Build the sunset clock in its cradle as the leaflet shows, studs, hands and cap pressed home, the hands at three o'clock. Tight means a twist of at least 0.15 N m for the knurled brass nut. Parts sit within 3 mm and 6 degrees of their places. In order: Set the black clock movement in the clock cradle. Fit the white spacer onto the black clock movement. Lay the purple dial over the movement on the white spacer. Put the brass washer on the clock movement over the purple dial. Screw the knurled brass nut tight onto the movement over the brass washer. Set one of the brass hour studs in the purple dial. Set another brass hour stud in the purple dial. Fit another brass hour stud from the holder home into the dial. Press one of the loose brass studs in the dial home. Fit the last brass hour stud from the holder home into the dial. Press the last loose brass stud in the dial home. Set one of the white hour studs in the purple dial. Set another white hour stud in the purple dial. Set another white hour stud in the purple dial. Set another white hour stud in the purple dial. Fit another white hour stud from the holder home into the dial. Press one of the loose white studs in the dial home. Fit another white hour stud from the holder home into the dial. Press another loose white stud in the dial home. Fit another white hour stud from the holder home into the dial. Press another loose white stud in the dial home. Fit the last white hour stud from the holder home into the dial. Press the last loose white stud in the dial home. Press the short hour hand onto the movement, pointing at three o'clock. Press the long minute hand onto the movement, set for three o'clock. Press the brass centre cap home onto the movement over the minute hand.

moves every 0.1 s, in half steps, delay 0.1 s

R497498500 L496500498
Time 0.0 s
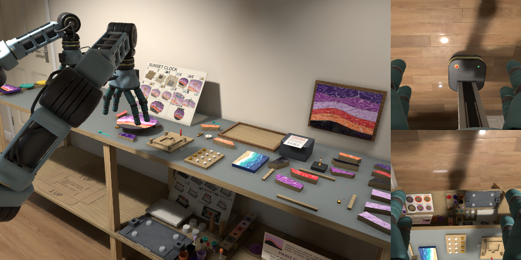C522 R452582479500600500419500559112t519434631i519566631m481566631r481434631e440549406 L393582548500600500581500441112t519566631i519434631m481434631r481566631e338562508

R497494500 L496496498e504498499
R498484497e501486504 L496486498e503488500
R498470497e500472503 L495470497e501472502
R498454497e498460504 L495454497e509464495
R496440498e496452508 L496440495e520458487
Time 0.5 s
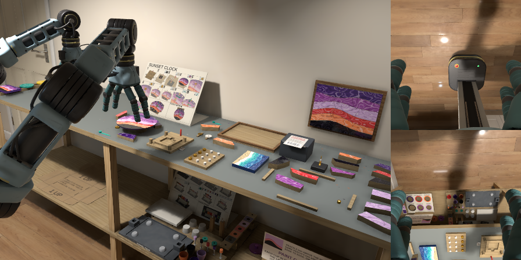C522 R452577479500600500419500559112t519434631i519566631m481566631r481434631e440544406 L393577548500600500581500441112t519566631i519434631m481434631r481566631e339558508

R497436500e497448510 L498438497e519452488
R497442500e499446506 L498442497e511450494
R499444498e499446506 L496446498e503450500
R497444500e501448504 L496446498e503450500
R497444500e499448506 L496444498e503448500
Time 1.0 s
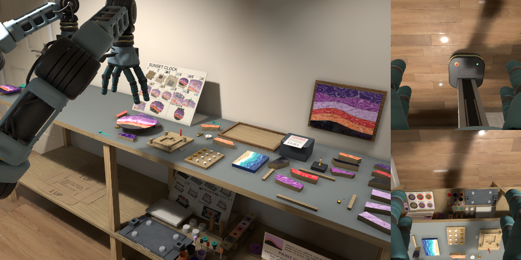C522 R452564479500600500419500559112t519434631i519566631m481566631r481434631e440532407 L393564548500600500581500441112t519566631i519434631m481434631r481566631e341546506

R496444498e499446506 L496442498e503448500
R498446497e500446503 L496444498e501448502
R498446497e500446503 L496446498e500450503
R497452500e501448502 L498454497e495450509
R497462500e504456502 L496466498e484454515
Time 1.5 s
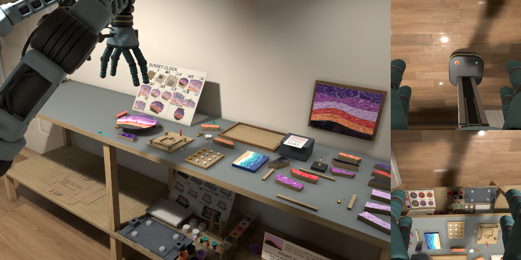C522 R452552479500600500419500559112t519434631i519566631m481566631r481434631e440520406 L393551548500600500581500441112t519566631i519434631m481434631r481566631e340534506

L496482498e486472511
hold
hold
hold
B501499500
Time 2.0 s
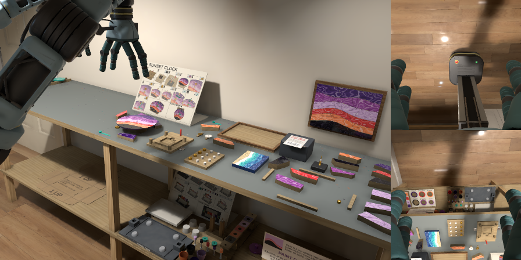C522 R452550479500600500419500559112t519434631i519566631m481566631r481434631e440516406 L393549548500600500581500441112t519566631i519434631m481434631r481566631e338530508

B504496502
B508490505
B513485508
B518480510
B523475512
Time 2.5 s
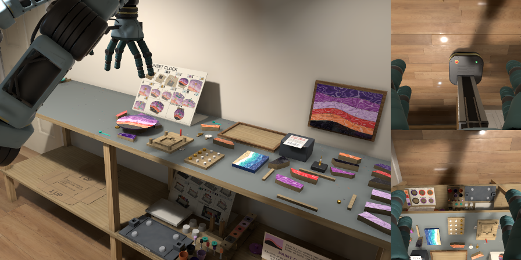C522 R458550482500600500418500557112t519434631i519566631m481566631r481434631e449516409 L398549550500600500582500443112t519566631i519434631m481434631r481566631e345530509

B527469514
B530465516
B534462519
B538459521
B540455522
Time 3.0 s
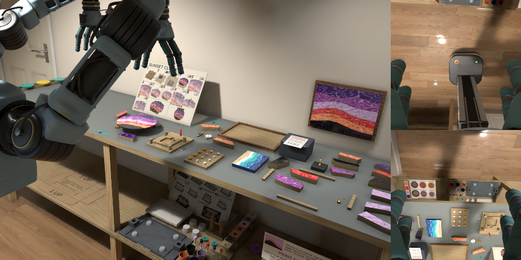C522 R480550493500600500414500551112t519434631i519566631m481566631r481434631e475516420 L415549556500600500586500449112t519566631i519434631m481434631r481566631e364530512

B542452523
B545450524
B547449525
B548448525
B548447526
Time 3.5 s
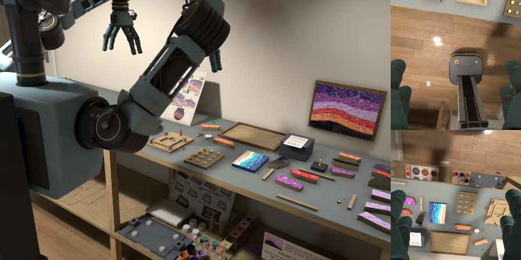C522 R509550510500600500410500543112t519434631i519566631m481566631r481434631e510516437 L439549568500600500590500457112t519566631i519434631m481434631r481566631e392530519

B548447526
B548447526
B547448525
B545450525
B544452524
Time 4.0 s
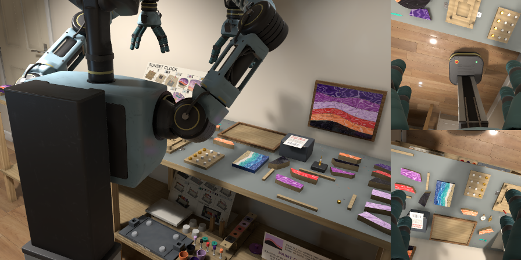C522 R538550532500600500406500534112t519434631i519566631m481566631r481434631e546516459 L462549582500600500594500466112t519566631i519434631m481434631r481566631e420530529

B542454522
B539457521
B535461519
B531465517
B528469515
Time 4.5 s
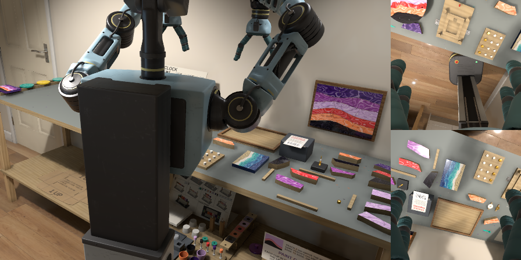C522 R559550551500600500404500527112t519434631i519566631m481566631r481434631e572516478 L480549595500600500596500473112t519566631i519434631m481434631r481566631e441529538

B524473513
B520477511
B515483509
B510488506
B505494503
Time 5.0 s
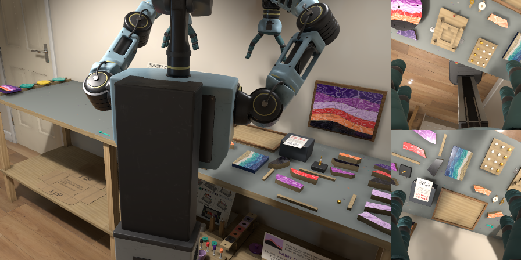C522 R568550561500600500403500523112t519434631i519566631m481566631r481434631e585516489 L488549602500600500597500477112t519566631i519434631m481434631r481566631e451529544

hold
hold
hold
hold
hold
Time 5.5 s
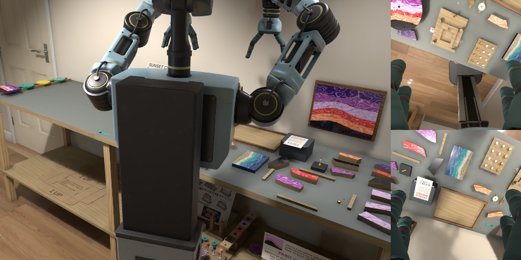C522 R568550561500600500403500523112t519434631i519566631m481566631r481434631e585516489 L487549602500600500597500477112t519566631i519434631m481434631r481566631e452530544

hold
hold
hold
R509516495500494500500t500504500i500496500m500496500r500504500e518514504
R525538496500486500500t500512500i500488500m500488500r500512500e537528501
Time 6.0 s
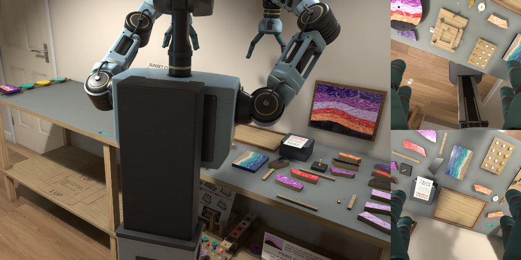C522 R568550561500600500402500522112t519435631i519565631m481565631r481435631e586517489 L487549602500600500597500477112t519566631i519434631m481434631r481566631e452530544

R548566493500476500500t500512500
R564588490500466500500t500511500i500489500m500489500r500511500
R577606488500460500500t500511500i500490500m500490500r500510500e572566484
R581614487500456500500t500511500i500489500m500489500r500511500e570574483
R583618486500456500500t500509500i500489500m500489500r500511500
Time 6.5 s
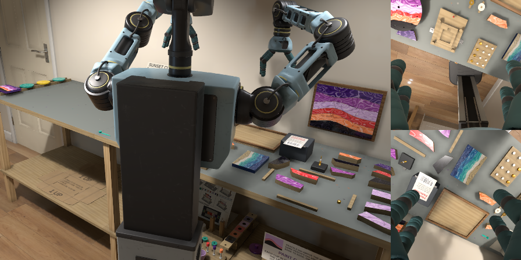C522 R583570559499600500400499497078t519454631i519548632m481548632r481452632e600529486 L487549602500600500597500477112t519566631i519434631m481434631r481566631e452530544

R583618488502454499500i500492500m500492500r500508500e558578480
R583618488502454499500t500522496i500467494m500467494r500533494e551578480
R584618487502454499500t500506499i500492499m500492499r500508499e545582482
R584618487500456497500t500496500i500504500m500504500r500496500e535572483
R583620486500456497500e529570485
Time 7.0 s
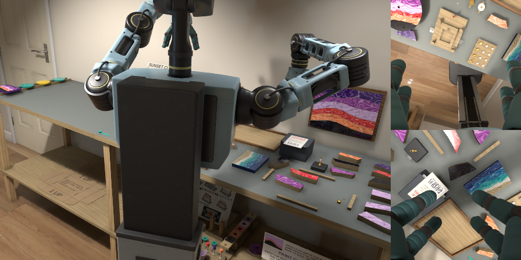C522 R602597557499600500407499462048t519466630i519531630m481531630r481469630e612546481 L487549602500600500597500477112t519566631i519434631m481434631r481566631e452530544

R581618487502456499500e523564490
R584620487502456499500t500498500
R585618489502454499500
R584618487500454497500
R580612488500458497500
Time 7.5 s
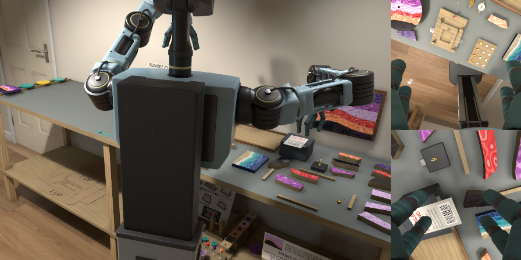C522 R621625555499600499426499432064t519459631i519540631m481540631r481460631e615559479 L487549602500600500597500477112t519566631i519434631m481434631r481566631e452530544

R572602491502462499500
R558582493502468499500
R542558495502476499500
R523532497
hold
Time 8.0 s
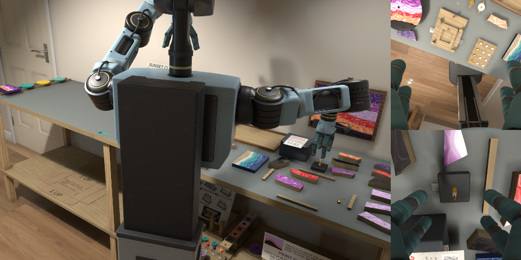C522 R634642553499600499444499417064t519459631i519540631m481540631r481460631e615564482 L487549602500600500597500477112t519566631i519434631m481434631r481566631e451529544

hold
R497496500502500499500
hold
R497500500
R496512498
R496528498
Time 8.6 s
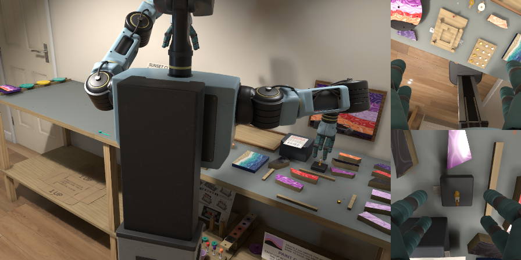C522 R634643553500600500444500417064t519459631i519540631m481540631r481460631e615565482 L487549602500600500597500477112t519566631i519434631m481434631r481566631e452530544

R496546498
R496558498
R496552498
R498538497
R498524497
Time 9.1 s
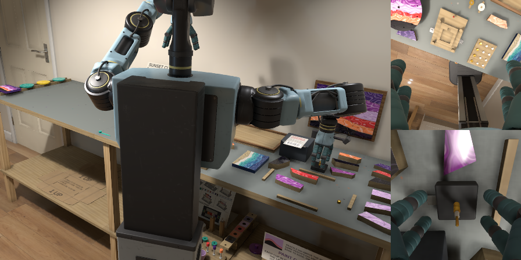C522 R634654553500600500444500417064t519459631i519540631m481540631r481460631e614568485 L487549602500600500597500477112t519566631i519434631m481434631r481566631e452530544

R497516500
hold
hold
hold
R498498497
hold
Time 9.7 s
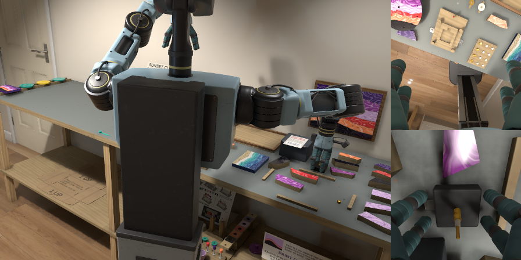C522 R634657553500600500444500417064t519459631i519540631m481540631r481460631e614569486 L487549602500600500597500477112t519566631i519434631m481434631r481566631e452530544

hold
hold
R496496498
R495496497
hold
R498496497
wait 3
Rt500512500i500489500m500489500r500511500
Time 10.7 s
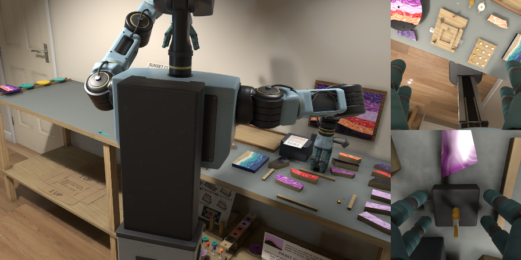C522 R634656553500600500444500417064t519459631i519540631m481540631r481460631e614569486 L487549602500600500597500477112t519566631i519434631m481434631r481566631e452530544

Rt500504500i500494500m500494500r500506500
Rt500503500i500497500m500497500r500503500
Rt500503499i500496499m500496499r500504499
Rt500510498i500486497m500486497r500514497
Rt500516497i500476494m500476494r500524494
R498494497t500517496i500474493m500474493r500527493
R498488497t500517497
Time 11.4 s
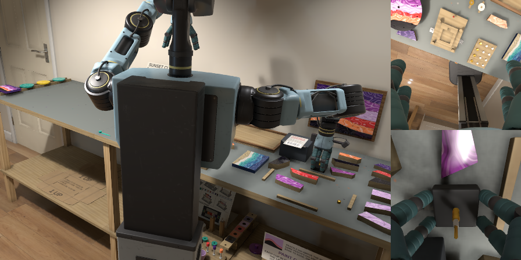C522 R634656553500600500444500417050t519467630i519533631m481533631r481467631e614569486 L487549602500600500597500477112t519566631i519434631m481434631r481566631e452530544

R498472497
R496452498
R497428500r500525494
R497406500
R496404498
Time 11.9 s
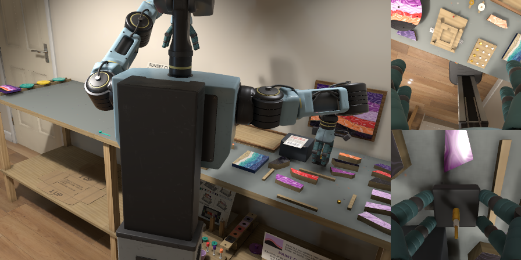C522 R634645553500600500444500417050t519467630i519533631m481533631r481467631e615566482 L487549602500600500597500477112t519566631i519434631m481434631r481566631e452530544

R498418497
R498444497
R499470498
hold
hold
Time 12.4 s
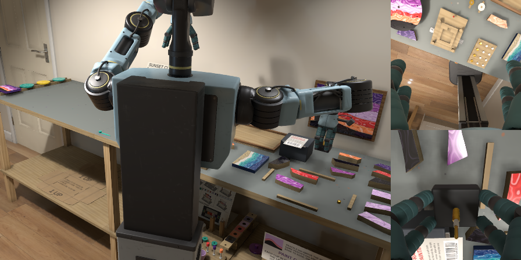C522 R634633553500600500444500417050t519467630i519533631m481533631r481467631e616563480 L487549602500600500597500477112t519566631i519434631m481434631r481566631e452530544

hold
hold
B500502499
B502509495
B505518490
B507528484
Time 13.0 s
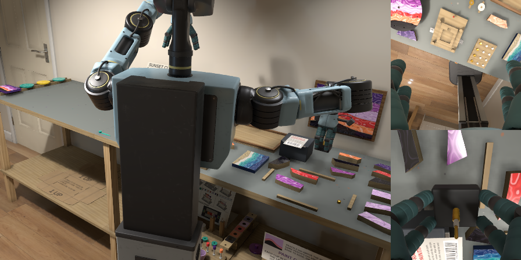C522 R633634552499600500443500418050t519467630i519533631m481533631r481467631e612563480 L487549603499600500597500476112t519566631i519434631m481434631r481566631e449530546

B509537479
B511545475
B513551472
B515557468
B517561465
